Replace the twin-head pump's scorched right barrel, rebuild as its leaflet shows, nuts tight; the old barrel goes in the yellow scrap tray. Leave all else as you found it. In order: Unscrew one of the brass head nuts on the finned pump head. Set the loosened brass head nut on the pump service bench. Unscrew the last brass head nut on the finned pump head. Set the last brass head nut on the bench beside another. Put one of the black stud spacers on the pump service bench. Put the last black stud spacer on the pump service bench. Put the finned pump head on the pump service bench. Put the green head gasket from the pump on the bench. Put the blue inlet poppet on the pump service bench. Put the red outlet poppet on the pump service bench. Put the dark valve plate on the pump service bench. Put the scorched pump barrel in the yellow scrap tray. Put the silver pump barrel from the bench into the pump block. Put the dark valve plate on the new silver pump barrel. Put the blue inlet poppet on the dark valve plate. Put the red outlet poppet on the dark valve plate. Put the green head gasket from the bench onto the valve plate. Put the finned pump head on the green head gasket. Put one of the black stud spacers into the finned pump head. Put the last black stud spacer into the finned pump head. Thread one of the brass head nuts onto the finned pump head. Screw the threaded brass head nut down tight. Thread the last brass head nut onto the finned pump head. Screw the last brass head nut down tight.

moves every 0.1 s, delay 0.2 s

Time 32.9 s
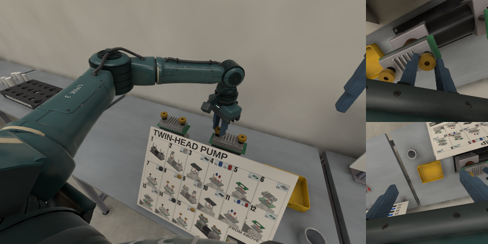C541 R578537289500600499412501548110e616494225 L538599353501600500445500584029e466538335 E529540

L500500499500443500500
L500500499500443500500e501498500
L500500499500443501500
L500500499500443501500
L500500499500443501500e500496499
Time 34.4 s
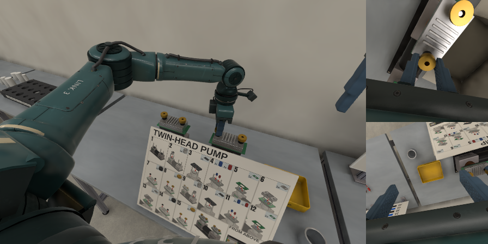C541 R578536289500600499412501548110e616494225 L538599352500600500489500401029e466534335 E529540

L500500500500542500500
L500500500500553500500e499501500
L500500501500555500500
L500499500500554500500
L500500500500555500500e499500500
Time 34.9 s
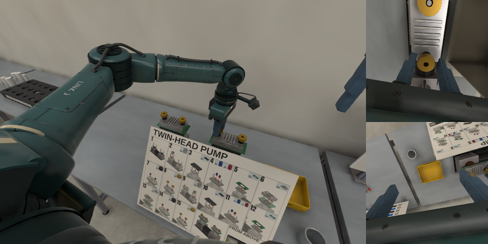C541 R578536289500600499412501548110e616494225 L538599352500600500435500424037e466535335 E529540

L500500500500555500500
L500500500500555501500
L500500500499554501500
L500500500499555500500e500501500
L500500500500554500500
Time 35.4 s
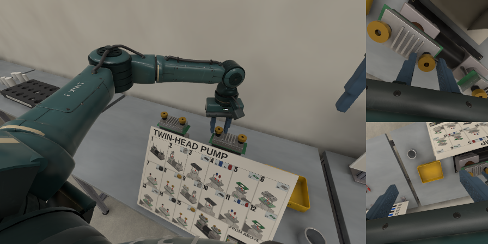C541 R578536289500600499412501548110e616494225 L538599352500600500401500513037e466536335 E529540

L500500500500555500500
L500500500500555500500
L500501501500554500500e500500500
L500500500500555500500
L500499500500555500500
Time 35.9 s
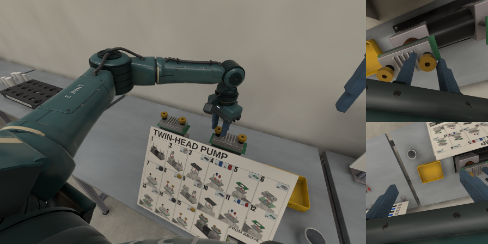C541 R578536289500600499412501548110e616494225 L538599352500600500456500590037e466538335 E529540

L500500500499555500500
L500500500499554500500e501500500
L500500500500555500500
L500500500500555500500
L500500500500554500500
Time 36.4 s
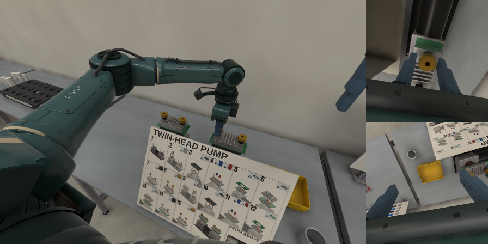C541 R578536289500600499412501548110e616494225 L538599352500600500550500586037e466538335 E529540

L500500500500554500500e501499500
L500500500500555500500
L501500500500552500500
L500501500500533500500
hold
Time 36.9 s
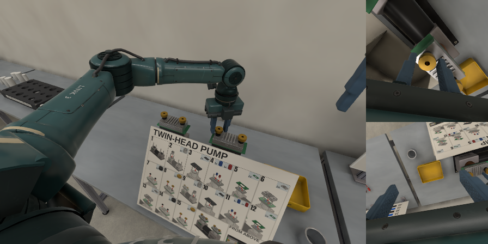C541 R578536289500600499412501548110e616494225 L538599352500600500600500506037e466539335 E529540

hold
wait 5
L500501500
hold
hold
hold
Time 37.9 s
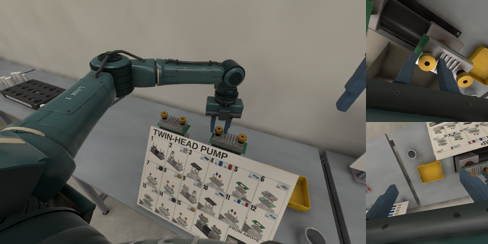C541 R578536289500600499412501548110e616494225 L538599352500600500599500486037e466540335 E529540

L500500500500478500463e501497500
L500499500500457500500
L500499500500446500500
L500499500500445500500e501498500
L500499500501445500500
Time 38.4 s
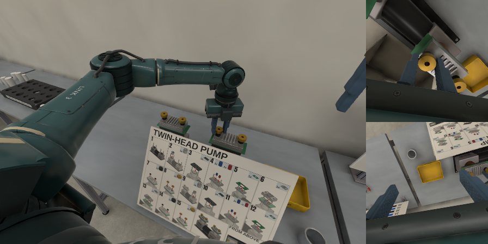C541 R578536289500600499412501548110e616494225 L538600352500600500599500516029e466539335 E529540

L499499500501445500500
L499498500500445500500e500497500
L499498500500445500500
L499498500500445500500
L499498499500445500500e501495500
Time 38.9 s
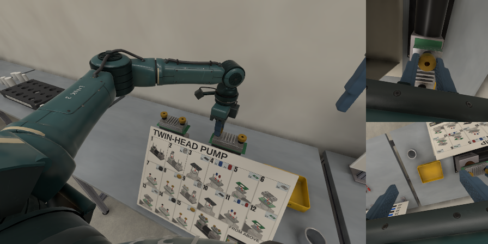C541 R578536289500600499412501548110e616494225 L538600352500600500541500591029e466539335 E529540

L499497499500446500500
L499497499500446500500
L499497499501445500500
L499496499501445501500e499496499
L499496498500446501500e500494499
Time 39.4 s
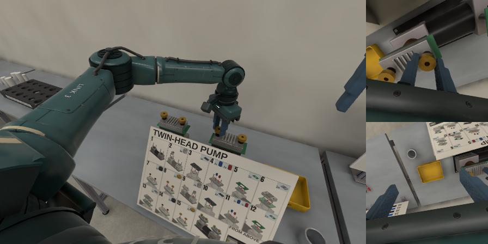C541 R578536289500600499412501548110e616494225 L538600352500600500447500585029e466538335 E529540

L499496498500446500500e500496500
L499496498500445500500e500495500
L499497499500445500500e501496500
L500499500500446500500
L501499500500446500500
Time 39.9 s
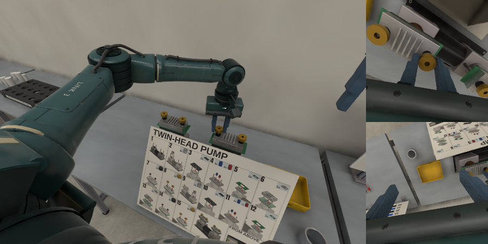C541 R578536289500600499412501548110e616494225 L538599352500600500400500502029e466536335 E529540

L500499500500445500500e502497500
L500499500501445500500
L500499500501446500500
L500499500500449500500e500495499
L500499500500467500500
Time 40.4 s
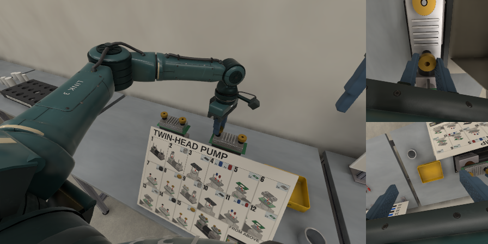C541 R578536289500600499412501548110e616494225 L538598352500600500443500418029e466535335 E529540

L500499500500487500500
hold
hold
L500493500
L498486500500501500500
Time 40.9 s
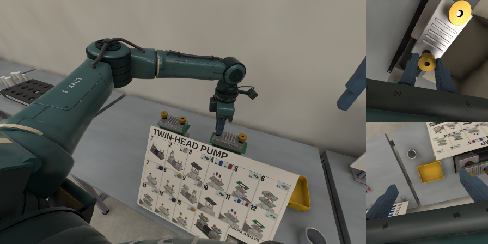C541 R578536289500600499412501548110e616494225 L538597352500600500488500401029e466533335 E529540

L492482502500507500500
L482483503500514500500
L467489506500525500500
L454496508500535500500
L446499510499541500500e451501497
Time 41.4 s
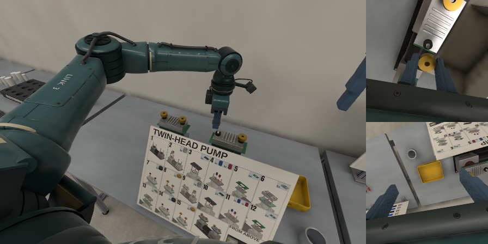C541 R578536289500600499412501548110e616494225 L533590353500600500474500403029e462530335 E529540

L444500510499543501500e452502494
L444500510499544501500e451503490
L444501509499544500500e453504487
L445499510500544500500
L444499510500544500500
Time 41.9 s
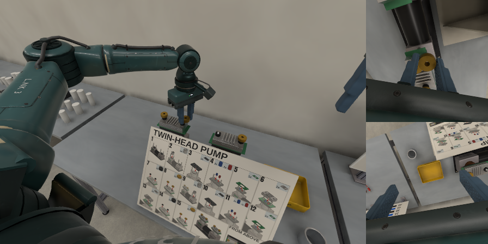C541 R578537289500600499412501548110e616494225 L505591358500600500416500446029e438532332 E529540

L445500509500544501500
L444500509499544501500
L444500510499544501500
L444500510500544500500
L445500510500544500500
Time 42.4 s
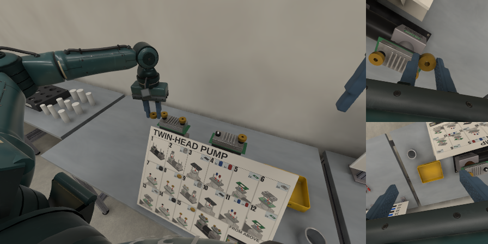C541 R578536289500600499412501548110e616494225 L476591363500600500403500522029e416535323 E529540

L445500510500544500500
L446505510500545500500
L446511509500546500500
L451521508500544501500
L457531507500542501500
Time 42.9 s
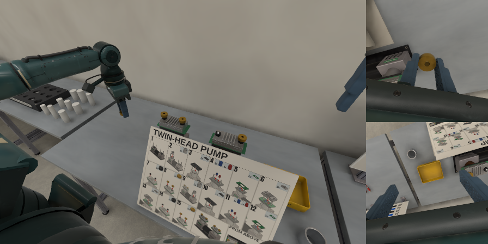C541 R578536289500600499412501548110e616494225 L447592368501600500448500586029e401539311 E529540

L467542506500537500500
L478549504500531500500
L488554501500524500500e502504504
L496555500501519500500e506504509
L499556500501516500500e510505512
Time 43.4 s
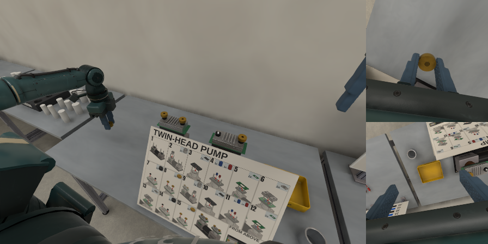C541 R578536289500600499412501548110e616494225 L429612371500600499511501599029e397542306 E529540

L500555500500515500500
L500551499500513500500
L500547499500511500500
L500533499501508500500
L500521500
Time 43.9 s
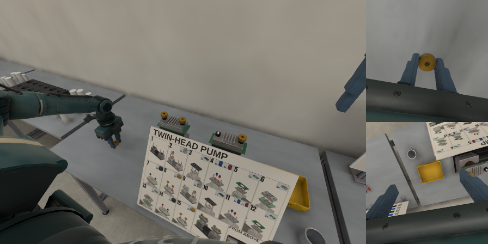C541 R578536289500600499412501548110e616494225 L428641371500600499538501593029e403546312 E529540

L500512500
L501509500500501500500
L500505500
L500501500500500500500
hold
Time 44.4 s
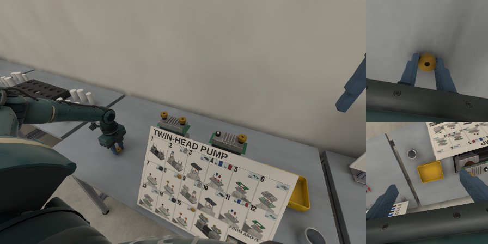C541 R578536289500600499412501548110e616494225 L428650371500600500543500590029e407550316 E529540

hold
L500500500500500500513
hold
hold
hold
L500496500
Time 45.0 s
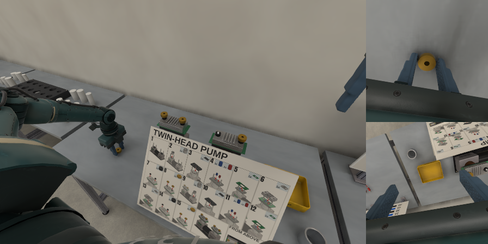C541 R578536289500600499412501548110e616494225 L428650371500600500543500590039e407551316 E529540

L501487500
L501473501
L500458501
L500447500
L500443500
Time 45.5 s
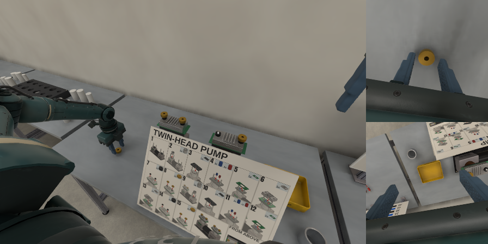C541 R578536289500600499412501548110e616494225 L429645371500600500543500590042e405549314 E529540

L501443500
L505443500499502500500
L512445498499506500500
L522448496499511500500
L533457493499517500503
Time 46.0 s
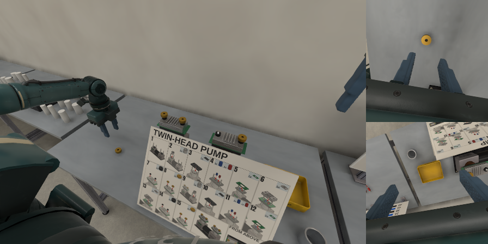C541 R578536289500600499412501548110e616494225 L429616371500600501544500590042e397543306 E529540

Re500500500 L545467491500523500500e510491512
L551479489500526500500e514490516
L555488488499528500500
L556496487499529500500
L558499488499530499500
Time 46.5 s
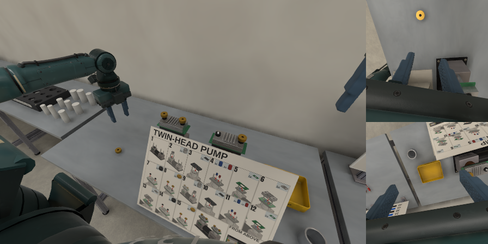C541 R578536289500600499412501548110e616494225 L448595367500600501571499571045e400539310 E529540

L558500488499530499500
L558500488500530499500e531493523
L557501487500529500500
L556500487500529500500
L557500487500530499500
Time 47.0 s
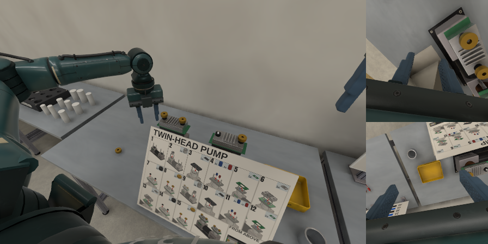C541 R578536289501600499412501548110e616494225 L477594361500600500597500524045e414536322 E529540

L556500488500529499500
L557501488500529500500e546495516
L557501488500529500500
L557499488500529499500
L556500487499529499500
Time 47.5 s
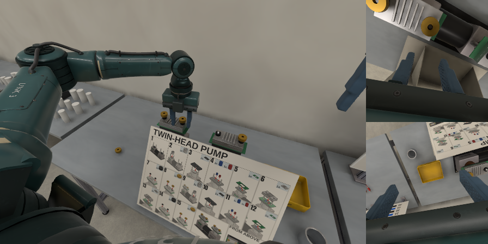C541 R578536289501600499412501548110e616494225 L507594354500600500596500471045e436534332 E529540

L556500488500529500500e551499503
L557500488500529500500e553498499
L556500488500529499500
L555501488500529499500
L545503490501524499500
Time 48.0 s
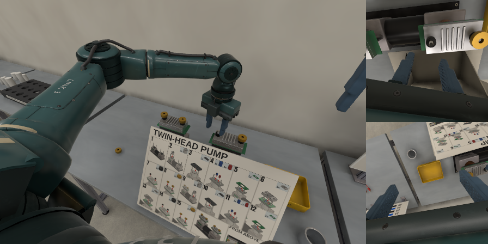C541 R578536289501600499412501548110e616494225 L537594348499600500568500427045e464534335 E529540

L531508493501516499500
L516513497501508500500
L506515500500503500500
L501512501
hold
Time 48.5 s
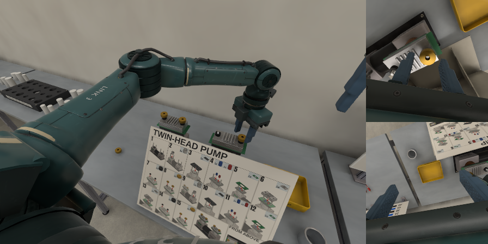C541 R578536289500600499412501548110e616494226 L557597343500600500537500407045e483538331 E529540

L499502500
hold
L500500500
L500500500500500500460
L500500500500500500460
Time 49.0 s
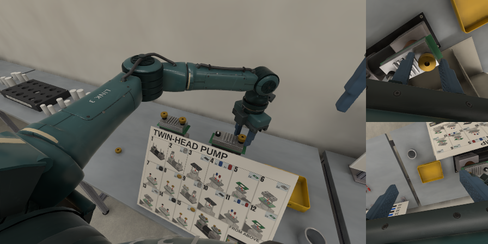C541 R578536289500600499412501548110e616494225 L557601344500600500537500407045e484540331 E529540

L500500500500500500460
L500500500500500500465
hold
hold
L500500500500488500500e501497500
Re501502501 L500500500500466500500
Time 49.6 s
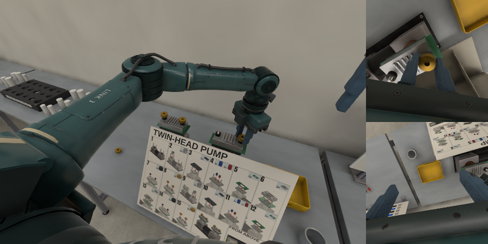C541 R578536289500600499412501548110e616494225 L557601344500600500537500407028e484540331 E529540

L500500500500450500500e501497500
Re500503500 L500500500500444500500
L500500500501443500500e501496500
Re499503500 L500500500501443500500
L500500500501443500500e500494499
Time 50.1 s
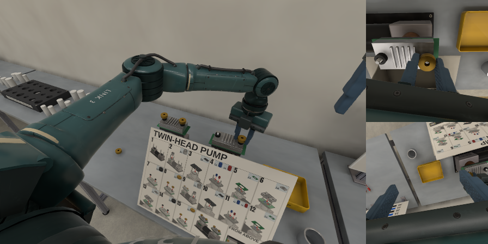C541 R578537289500600499412501548110e617495226 L557601344500600499589500454028e484539331 E529540

Re499502500 L500500500500444500500
L500500500500444500500
L499500500501444500500
L499500500501443500500
L499499500500443500500
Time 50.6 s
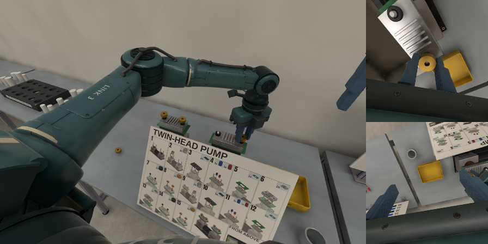C541 R578536289500600499412501548110e616495226 L557601343500600500591500542028e484536331 E529540

L499499500500443500500e501498500
L499499500500443500500
L499499500500443500500e500493499
L499499500501443500500
L499499500501444500500
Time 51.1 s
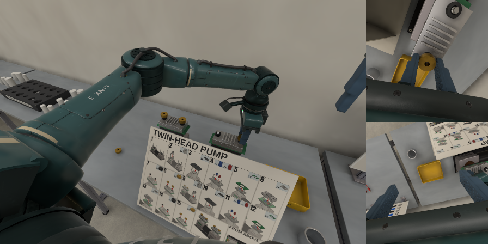C541 R578537289500600499412501548110e616495226 L557601344500600500511500599028e484536331 E529540

L499499500500443500500
L499499500500443500500e501496500
L499499500500443500500
L499499500500443500500e501493499
L499499500500443500500
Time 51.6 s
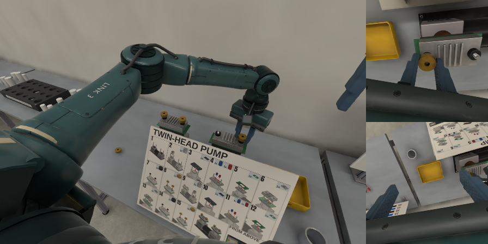C541 R578536289500600499412501548110e616495226 L557600344500600500421500561028e484534330 E529540

L499499500501443500500
L499499500501443500500e502494499
L499499500500443500500
L499499500500444500500e502492498
L500499500500443500500
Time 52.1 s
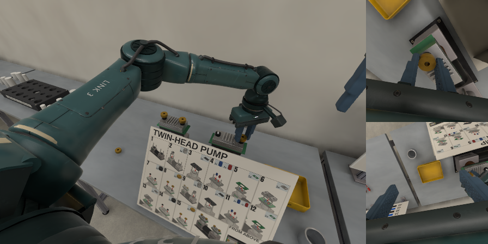C541 R578536289500600499412501548110e616495226 L557600344500600500407500464028e485532330 E529540

L500499500500444500500
L500499500500456500500
L500499500500477500500
L500499500500493500500
hold
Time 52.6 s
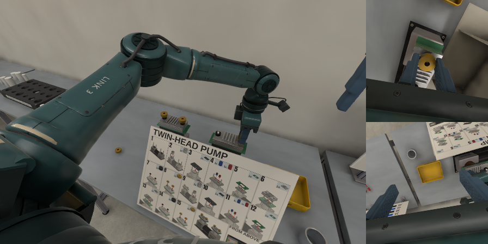C541 R578536289500600499412501548110e616495226 L557600343500600500475500403028e486529329 E529540

hold
L500499500500523500510e501499500
L500499500500545500509
L500500500500556500500
L499501500500557501500e499505501
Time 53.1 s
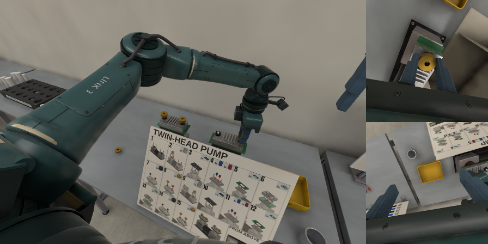C541 R578536289500600499412501548110e616495226 L557600343500600500471500404033e486529329 E529540

L500501500500557501500
L500500500500557500500
L500500500499557500500e498504501
L500500500500557500500
L500500500500556500500
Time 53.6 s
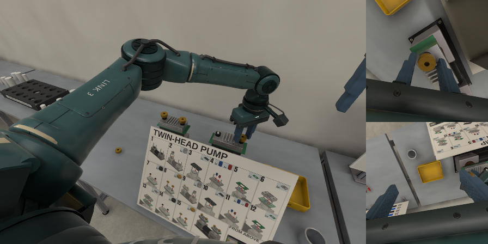C541 R578536289500600499412501548110e616495226 L557600344500600500403500474037e485532330 E529540

L500501499500556501500e499503500
L500500500500556501500
L501499500499557500500
L500500500499557500500e500504501
L499501500500556500500
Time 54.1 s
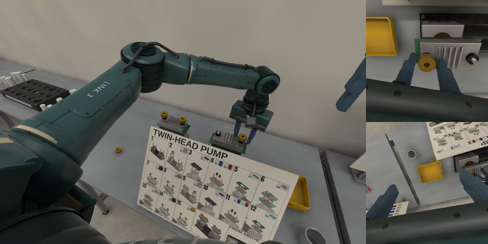C541 R578536289500600499412501548110e616495226 L557600343500600501428499569037e485533330 E529540

L500500500500556500500
L500500500500556500500e499501500
L500500500500557500500
L500500500500557500500
L500500500500557500500e500504501
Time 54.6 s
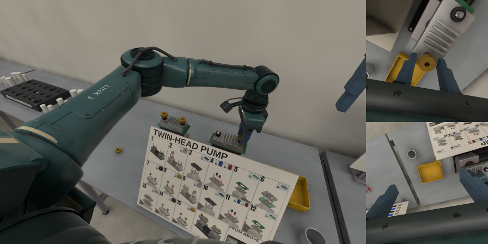C541 R578536289500600499412501548110e616495226 L557600344500600500521500598037e484535331 E529540

L500500500500556500500
L500500500500556500500e500500500
L500501500500556500500
L501499500500557500500
L500500500500556501500e502503500
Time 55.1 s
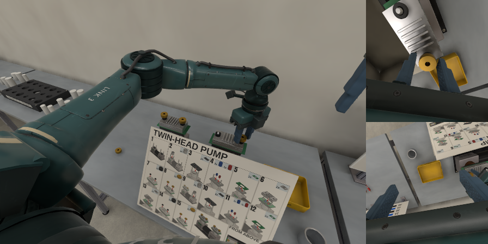C541 R578537289501600499412501548110e616495226 L557600344500600500594500533037e484537331 E529540

L500500500500556500500
L500500500500557500500e500500500
L499501500500557500500
L500499500500553500500
L500499500499534500500
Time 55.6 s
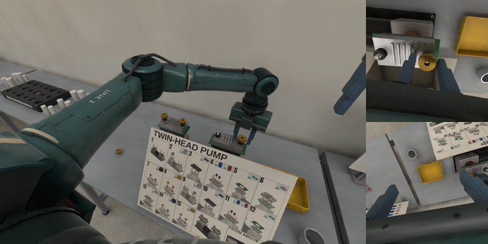C541 R578537289501600499412501548110e617495226 L557601344500600500577500437037e484539331 E529540

L500501500500514500500
hold
hold
L500500500500477500463e502497500
Re500500500 L500500500500454500500
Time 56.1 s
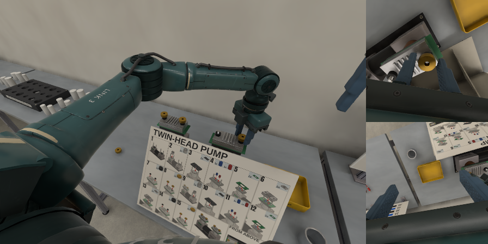C541 R578536289500600499412501548110e616495226 L557600344500600500536500407037e484539331 E529540

L500500500500444500500e501495499
L500500500500443500500
L500500500500443500500
L500500500500443500500
L500500500500443500500e499497500
